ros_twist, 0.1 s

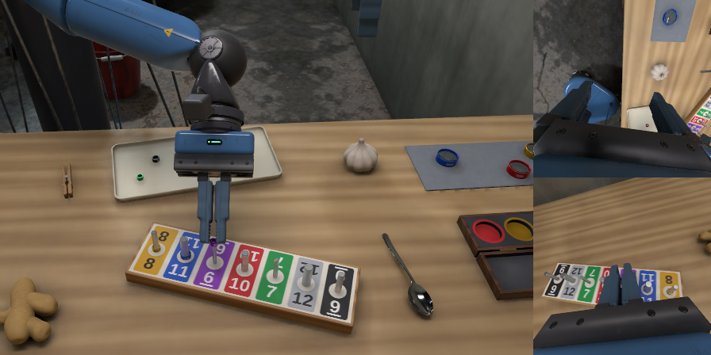R 564 -328 81, 44 -68 -59, -84 -54 0, 8. L 558 91 197, 8 -2 -100, 48 -87 6, 94. Camera 805 -637 546, -35 63 -69, 85 52 4

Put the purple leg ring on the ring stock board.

right_twist: {linear: {x: -0.001, y: 0.003, z: -0.016}, angular: {x: 0.00, y: 0.00, z: 0.00}}
right_gripper: {position: 0.000}
left_twist: {linear: {x: 0.000, y: 0.000, z: 0.000}, angular: {x: 0.00, y: 0.00, z: 0.00}}
left_gripper: {position: 0.094}
